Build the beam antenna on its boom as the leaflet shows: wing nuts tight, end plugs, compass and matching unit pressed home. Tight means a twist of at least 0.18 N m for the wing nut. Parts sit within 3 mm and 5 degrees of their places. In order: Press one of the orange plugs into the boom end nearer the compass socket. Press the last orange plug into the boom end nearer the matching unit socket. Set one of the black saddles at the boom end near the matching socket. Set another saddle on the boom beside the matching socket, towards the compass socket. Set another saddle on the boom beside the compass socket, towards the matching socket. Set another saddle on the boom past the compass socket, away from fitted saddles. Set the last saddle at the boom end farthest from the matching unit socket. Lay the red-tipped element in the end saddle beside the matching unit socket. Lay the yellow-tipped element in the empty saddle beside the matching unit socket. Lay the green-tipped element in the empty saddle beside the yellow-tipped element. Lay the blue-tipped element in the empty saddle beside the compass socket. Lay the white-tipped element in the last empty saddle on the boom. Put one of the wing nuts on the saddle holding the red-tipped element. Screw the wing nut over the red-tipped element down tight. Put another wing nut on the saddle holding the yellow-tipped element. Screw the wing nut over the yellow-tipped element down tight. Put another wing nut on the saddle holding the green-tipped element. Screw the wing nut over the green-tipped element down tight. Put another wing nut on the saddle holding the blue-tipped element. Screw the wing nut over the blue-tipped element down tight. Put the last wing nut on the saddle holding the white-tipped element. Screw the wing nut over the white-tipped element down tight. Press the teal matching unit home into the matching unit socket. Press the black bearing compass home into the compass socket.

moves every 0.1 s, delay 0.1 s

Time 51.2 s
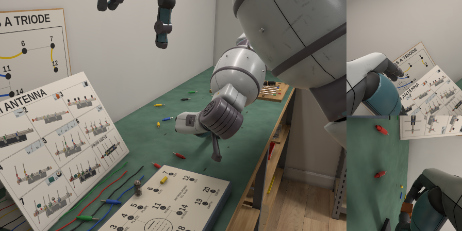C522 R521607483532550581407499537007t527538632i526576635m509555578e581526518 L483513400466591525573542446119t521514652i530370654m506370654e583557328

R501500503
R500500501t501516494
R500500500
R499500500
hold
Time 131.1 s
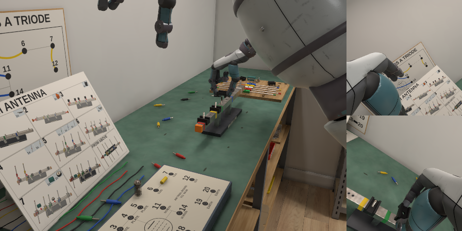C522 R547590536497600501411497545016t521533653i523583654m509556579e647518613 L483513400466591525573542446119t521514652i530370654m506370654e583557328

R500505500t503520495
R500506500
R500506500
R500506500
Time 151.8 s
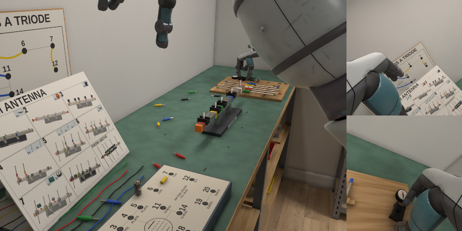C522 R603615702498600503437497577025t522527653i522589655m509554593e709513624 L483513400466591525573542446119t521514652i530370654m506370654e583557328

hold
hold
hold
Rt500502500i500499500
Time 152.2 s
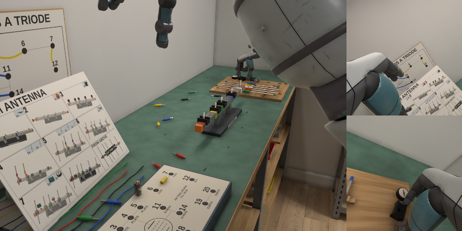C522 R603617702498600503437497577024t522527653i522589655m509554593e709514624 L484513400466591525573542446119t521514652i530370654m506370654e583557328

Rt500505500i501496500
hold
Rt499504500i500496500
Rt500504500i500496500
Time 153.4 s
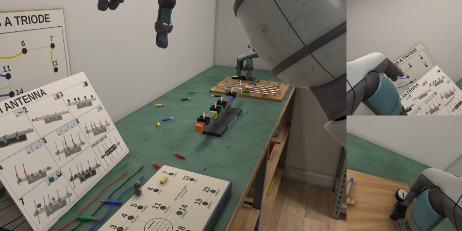C522 R603615702498600503437497577016t522533653i523583654m509555586e709513624 L483513400466591525573542446119t521514652i530370654m506370654e583557328

R495478478500497501500
R491482464500496500500m500500496
R488485453500494499500
R487488447500493499500e515492498
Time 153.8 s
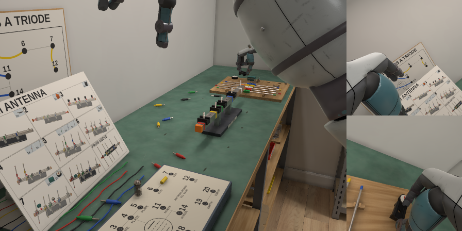C522 R601607694497600503434496575016t521533653i523583654m509555582e716510623 L484513400466591525573542446119t521514652i530370654m506370654e583557328

R487488444499493500500m500501498e513492498
R486488444499493500500
R486488444499493500500
R487490444499493499500
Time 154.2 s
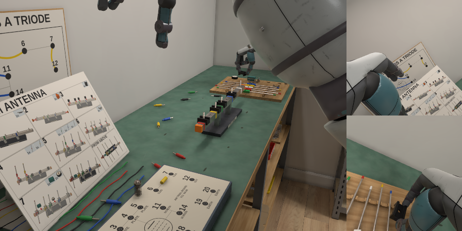C522 R595600668497600504426495568016t521533653i523583654m509556578e722508622 L483513400466591525573542446119t521514652i530370654m506370654e583557328

R487489444499493500500
R486488444499493500500
R486489444499493499500e497498501
R486488445500493500500e492495502
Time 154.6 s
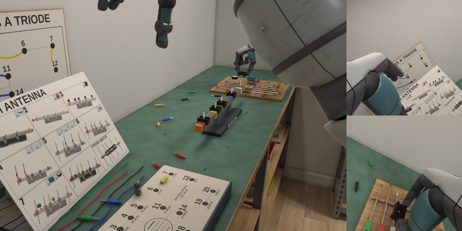C522 R590597648497600503421496561016t521533653i523583654m509556578e723508622 L483513400466591525573542446119t521514652i530370654m506370654e583557328

R486488445500493500500e492497502
R486488444499493500500e490500502
R486488444499493499500e486501502
R487489446499493499500e484500503
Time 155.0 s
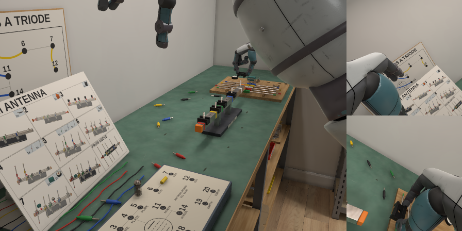C522 R584591625497600503415496553016t521533653i523583654m509556578e720507623 L483513400466591525573542446119t521514652i530370654m506370654e583557328

R488492451499494500500e484499503
R491498459500495500500e483502502
R493500474500497500500
R497505487
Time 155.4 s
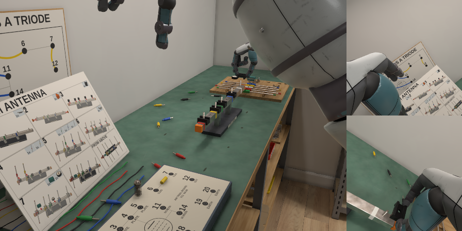C522 R579588605497600503411496546016t521533653i523583654m509556578e714507624 L483513400466591525573542446119t521514652i530370654m506370654e583557328

R499505497
R500501500499499500500
R500500500
hold
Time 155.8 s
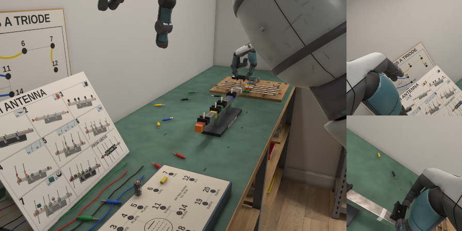C522 R579590601497600502410496544016t521533653i523583654m509556578e712508624 L483513401466591525573542446119t521514652i530370654m506370654e583557328

hold
hold
hold
R499501500499501501500
R499503499
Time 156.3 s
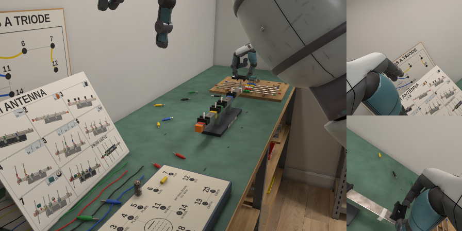C522 R579590601497600502410497544016t521533653i523583654m509556578e712508624 L483513400466591525573542446119t521514652i530370654m506370654e583557328

R499505499
R500505500
R500506500
R500506500
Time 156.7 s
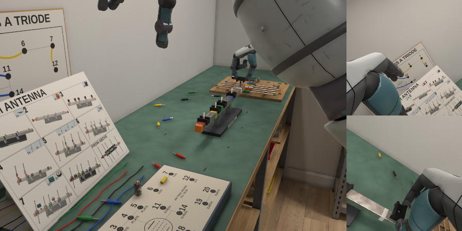C522 R578592601496600501411496545016t521533653i523583654m509556578e711508624 L483513400466591525573542446119t521514652i530370654m506370654e583557328

R500506500
R500505500
R500506500
R500506500
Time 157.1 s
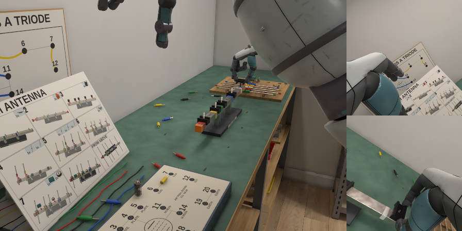C522 R578594601496600501411496545016t521533653i523583654m509556578e711509624 L483513400466591525573542446119t521514652i530370654m506370654e583557328

R500506500
R500505500
R500506500
R500506500
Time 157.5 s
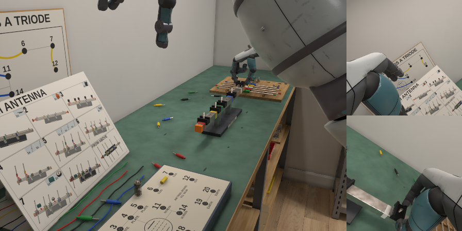C522 R578596601496600501411496545016t521533653i523583654m509556578e711510624 L483513400466591525573542446119t521514652i530370654m506370654e583557328

R500506500
R500505500
R500505500
R500504500
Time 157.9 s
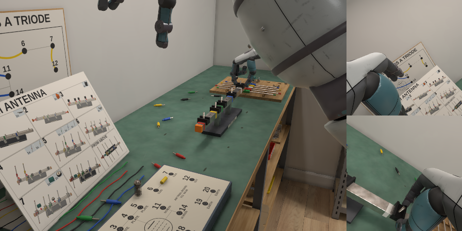C522 R578599601496600501411496545016t521533653i523583654m509556578e710511624 L483513400466591525573542446119t521514652i530370654m506370654e583557328

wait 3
Rt501510498i501490498
Rt500499500i500499500
Ri500501500
hold
Rt500500499i500501500
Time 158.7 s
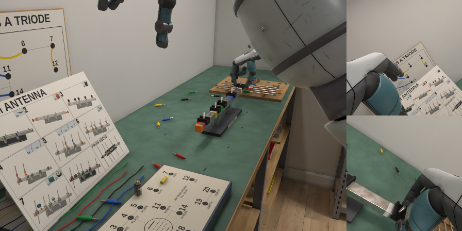C522 R578600601496600501411496545019t521531653i523585655m509556578e710511624 L483513400466591525573542446119t521514652i530370654m506370654e583557328

Rt500499500
Rt500495500i499505500m500500501
Rt500494501i499506500m500499507
Rm500498509
Rt500498500i500501500m500498509
R500495500m500500507
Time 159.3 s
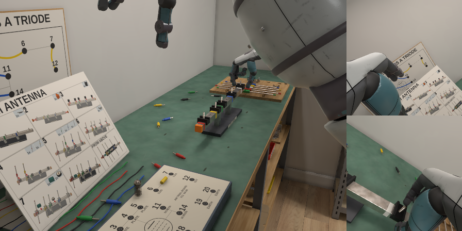C522 R578600601496600501411496545027t521525653i522591655m509554586e710511624 L483513400466591525573542446119t521514652i530370654m506370654e583557328

R501486500m500501505
R501478500
R501476500m500500502
R500481499
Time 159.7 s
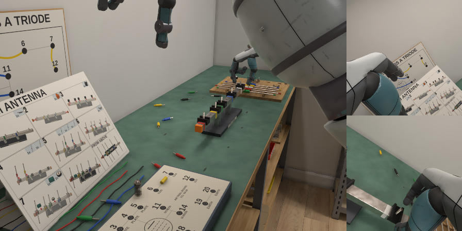C522 R578595601496600501411496545027t521525653i522591655m509554592e711510624 L483513400466591525573542446119t521514652i530370654m506370654e583557328

hold
R499498500
hold
hold
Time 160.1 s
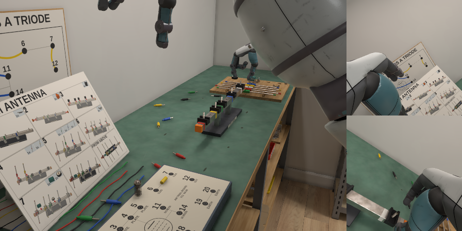C522 R578590601496600501411496545027t521525653i522591655m509554593e712509624 L483513400466591525573542446119t521514652i530370654m506370654e583557328

R501500503500498500500t500503500i500497500
R501501507500494501500t501506500i501493500
R502504512500489500500t500509500i501490500
R503506516500485500500t500510500i501489500e511494499
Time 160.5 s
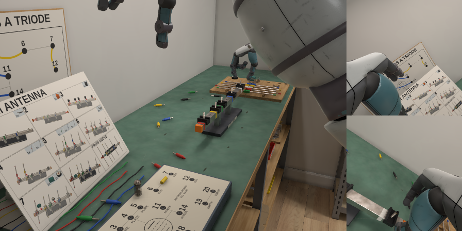C522 R578590602496600501409496541023t521528653i522588655m509554593e713508624 L483513400466591525573542446119t521514652i530370654m506370654e583557328

R503507519500483500500t500510500i501490500
R504507520499481501500i501495500
R504507520499481501500t500502500i500497500
R504506520500481501500t500498500
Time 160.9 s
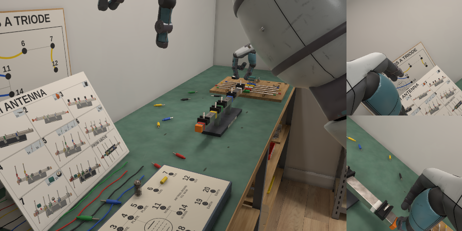C522 R580593609496600500402496519005t522539653i524576655m509554593e718507623 L483513400466591525573542446119t521514652i530370654m506370654e583557328

R503506520500481500500t500503499i501494499m500500499
R503507520500481500500t500500501i500499500m500501500
R502507520499481500500t500501500i500499500
R503507520500481500500t500507498i501493498m500500498
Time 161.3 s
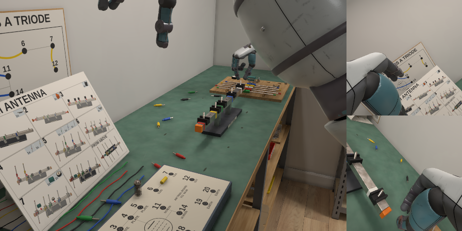C522 R581595618495600500400495492002t522540653i524572654m509554592e718506623 L484513400466591525573542446119t521514652i530370654m506370654e583557328

R503506521500481500500t500502500i500502500m500500501
R504507520500481500500
R503506520500481500500e485504502
R503507519500481500500
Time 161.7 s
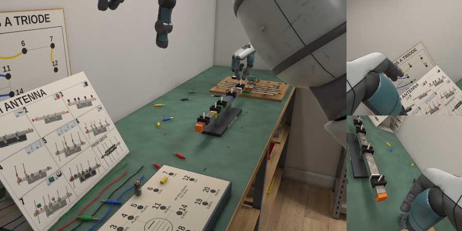C522 R583598626495600498406495466001t521543653i524573654m509554593e715509624 L484513400466591525573542446119t521514652i530370654m506370654e583557328

R502507520500481500500
R503507520500481500500
R503507520500481500500
R503507520500481499500
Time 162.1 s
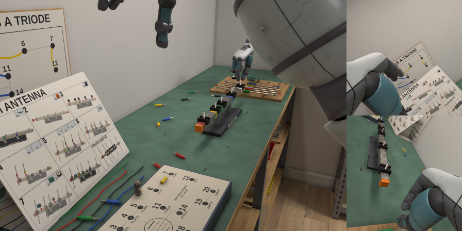C522 R584601634495600497419494442003t521542653i524575655m509555593e708511624 L483513400466591525573542446119t521514652i530370654m506370654e583557328

R503507520500481499500
R502507519501481499500
R503507519501482499500e469505499
R503507518501483499500
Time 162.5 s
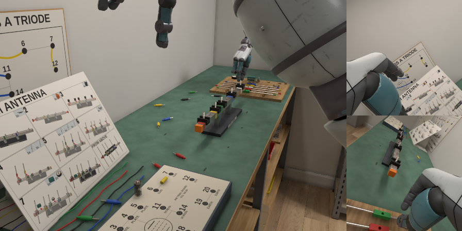C522 R585603642496600496438494422003t521542653i524575655m509555593e697516624 L483513400466591525573542446119t521514652i530370654m506370654e583557328

R502504514500487499500
R501504508500491499500
R500502504
R501501502
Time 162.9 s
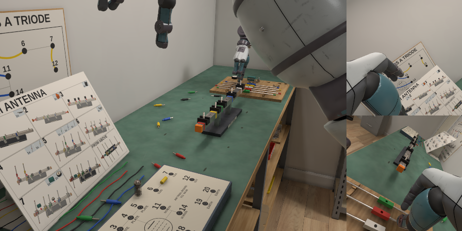C522 R586605648496600494454493411003t521542653i524575655m509555593e687518624 L483513400466591525573542446119t521514652i530370654m506370654e583557328

hold
hold
R501508499
R502516498
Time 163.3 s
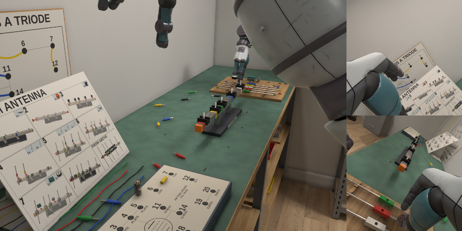C522 R586606648497600495455494411003t521542653i524575655m509555593e687518623 L484513400466591525573542446119t521514652i530370654m506370654e583557328

R502522498
R501521499
R500518499
R500514499e495503499
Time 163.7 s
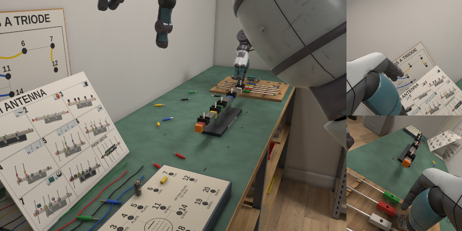C522 R587613647497600495455494411003t521542653i524575655m509555593e685521623 L483513400466591525573542446119t521514652i530370654m506370654e583557328

R500508500
hold
R500501500
hold
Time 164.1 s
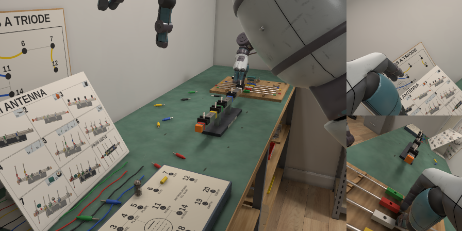C522 R587617647497600495455494411003t521542653i524575655m509555593e684522622 L484513400466591525573542446119t521514652i530370654m506370654e583557328

Rt500497500i500502500
Rt500495500i499503500
hold
Rt500496500
R501500500t500496500
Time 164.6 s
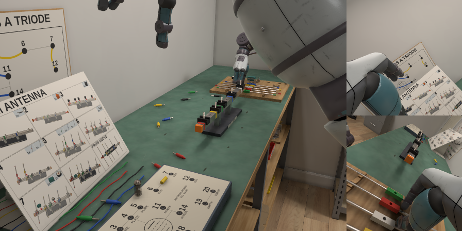C522 R587617647497600495455494411007t521539653i523578655m509555593e684522622 L483513400466591525573542446119t521514652i530370654m506370654e583557328

R505500498
R510500496
R514500494t500497501
R516500493
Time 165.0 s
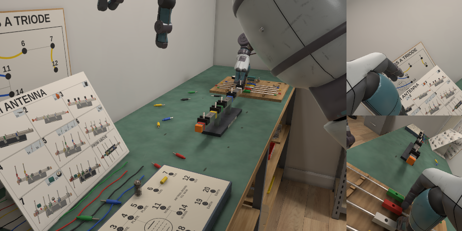C522 R589617646497600495455495411008t521538652i523578655m509555593e686522623 L483513400466591525573542446119t521514652i530370654m506370654e583557328

R516500493
R514501494
R508501497
R504501499t501497501
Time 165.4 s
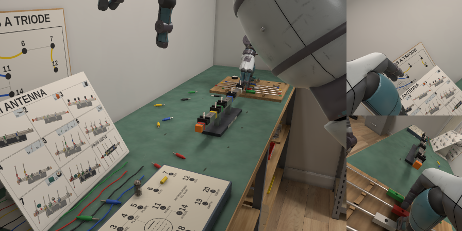C522 R595617643497600495455495411008t521538653i523578655m509555593e694521624 L484513400466591525573542446119t521514652i530370654m506370654e583557328

hold
hold
hold
Rt501500500i500499500
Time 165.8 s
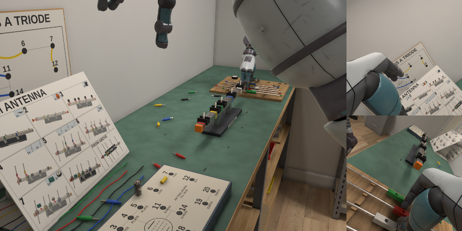C522 R595617643497600495455494411008t521538653i523578655m509555593e695520624 L483513400466591525573542446119t521514652i530370654m506370654e583557328

Rt501505500i501496500
hold
Rt500505500i500496500
Rt500505500i500496500
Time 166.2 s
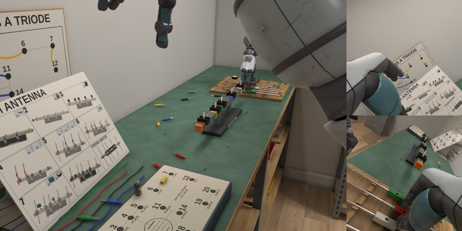C522 R595617643497600495455494411003t521542653i524575655m509555593e695521624 L483513401466591525573542446119t521514652i530370654m506370654e583557328

Rt500501500i500499500
Rt501504498i501495498m500500498
Rt501509497i501491497m500499496
R500500500t501512496i502489496
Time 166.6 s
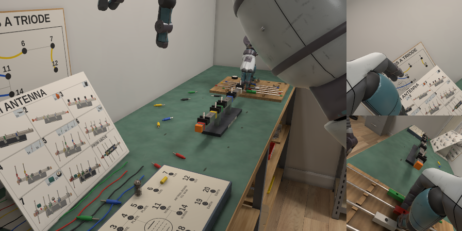C522 R595617643497600495455494411001t521543653i524573655m509555592e695521624 L483513400466591525573542446119t521514652i530370654m506370654e583557328

R500496500t501511497m500500496
R500490500t501511497m500500496
R499482499m500500496
R498477495m500500496e506488502
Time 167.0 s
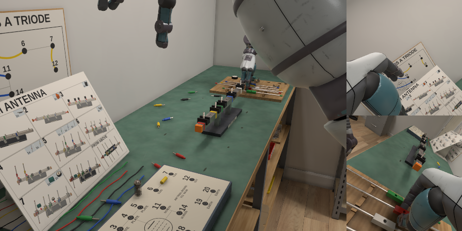C522 R595615643497600495455494411000t521543653i524573654m509554587e695520624 L483513400466591525573542446119t521514652i530370654m506370654e583557328

R493472485e507486502
R488470474m500500496e507487502
R483469465e505489501
R481470460499500500500m500500496e503490501
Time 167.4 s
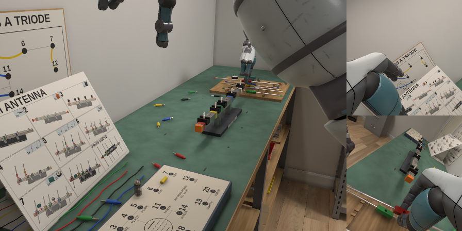C522 R591603636497600495455495411000t521543653i524572654m509554583e698515624 L484513400466591525573542446119t521514652i530370654m506370654e583557328

R479468457e501490501
R480470457498500501500e498492501
R480470457t502511497m500502499e496492501
R480472457e492493501
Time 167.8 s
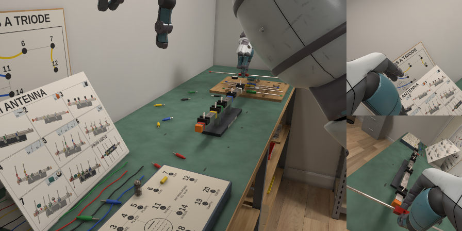C522 R583590618496600494455493411000t521543653i524572654m509554580e699511625 L483513400466591525573542446119t521514652i530370654m506370654e583557328

R479481454e490496500
R477486453498500501500e485498500
R476493451e481499499
R477500449e478502499
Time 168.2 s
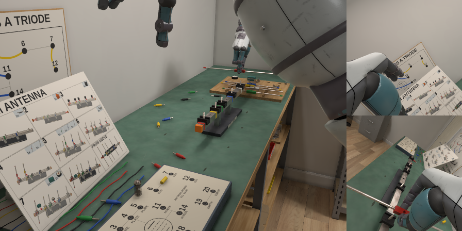C522 R574583599496600493455492411000t521544653i524573654m509556579e695508625 L484513400466591525573542446119t521514652i530370654m506370654e583557328

R476499449499500501500e476501498
R477501449e474503498
R476499449498500501500e473502497
R476501449e470502496
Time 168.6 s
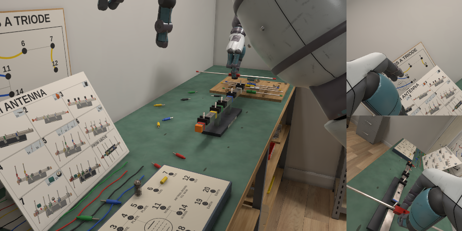C522 R564582577496600492455491411000t521544653i524573654m509556579e685509624 L483513400466591525573542446119t521514652i530370654m506370654e583557328

R476499449e470501495
R476500449499500501500e467502493
R476500449e466501492
R476500449499500501500e466499491
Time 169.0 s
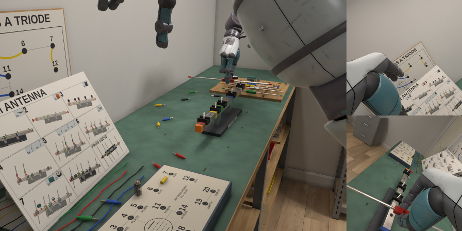C522 R554582556496599490455490411000t521544653i524573654m509556579e671509622 L483513400466591525573542446119t521514652i530370654m506370654e583557328

R477501449499500501500e464500489
R476500449e463499487
R476502449499500501500e461500485
R476503449e461501484
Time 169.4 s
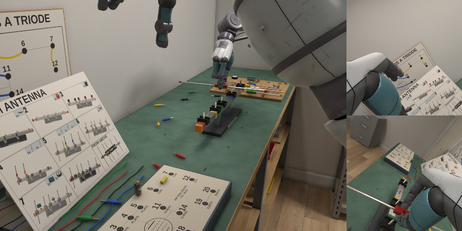C522 R544583535495599490455489411000t521544653i524573654m509556579e656509617 L484513400466591525573542446119t521514652i530370654m506370654e583557328

R476505450499501501500e461501482
R476505450e461501479
R476505450499500502500e461500477
R477506450e461501475
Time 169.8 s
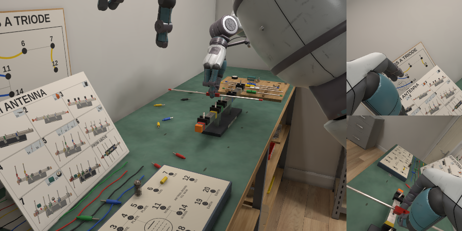C522 R534584513495599489455487412000t521544653i524573654m509556579e638509609 L483513400466591525573542446119t521514652i530370654m506370654e583557328

R480509456499500501500e466503476
R483509464499500501500t503511497i501491497e473504479
R489509478e483505487
R495509490e492505494
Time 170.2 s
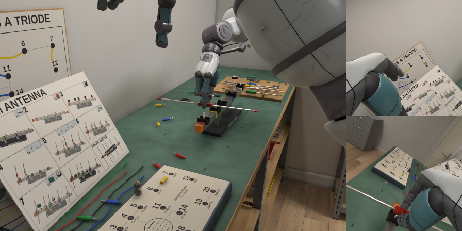C522 R526588496494599487455486412000t521544653i524573654m509556579e624510599 L483513400466591525573542446119t521514652i530370654m506370654e583556328

R498505498
hold
hold
hold
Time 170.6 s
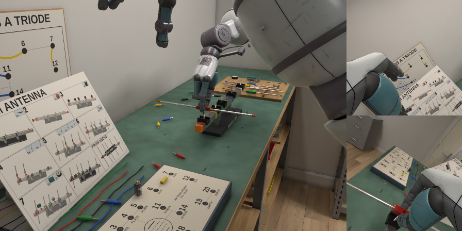C522 R525590495494599487455486412000t521544653i524573654m509556579e621511597 L484513401466591525573542446119t521514652i530370654m506370654e583557328

R500500500500501500500
R500501499502502499500
R500502499504504497500
R500503499
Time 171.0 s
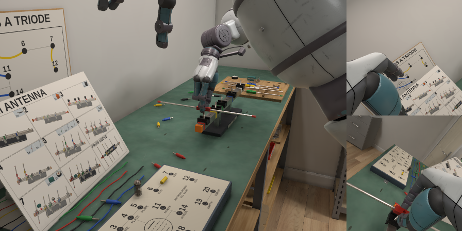C522 R525590495494599489453488412000t521544653i524573654m509556579e621510597 L483513401466591525573542446119t521514652i530370654m506370654e583557328

R500504499
R501507500
R500506501
R500506501
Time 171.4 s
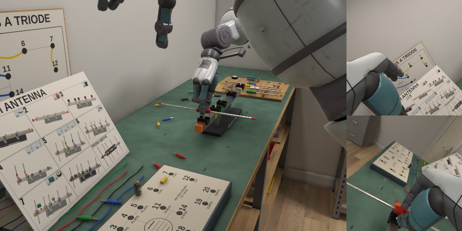C522 R525592494496599491451490413000t522544653i524573654m509556579e620508596 L483513400466591525573542446119t521514652i530370654m506370654e583557328

R500505500501500500500
R500505500
R500506500
R500506500
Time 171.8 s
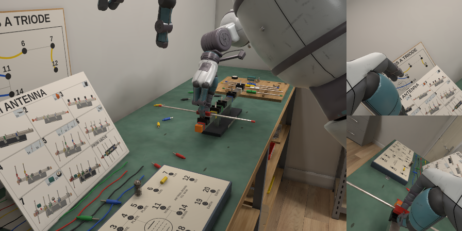C522 R525594495496600492451491413000t522544653i524573654m509556579e619509596 L483513400466591525573542446119t521514652i530370654m506370654e583557328

R500505500
R500500500
hold
hold
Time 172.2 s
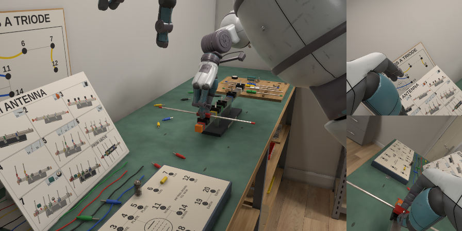C522 R526595495496600492451491413000t522544653i524573654m509556579e619510596 L484513400466591525573542446119t521514652i530370654m506370654e583557328

hold
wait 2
Rt502510497
Rt501505499i501495499
Rt500499500i500501500
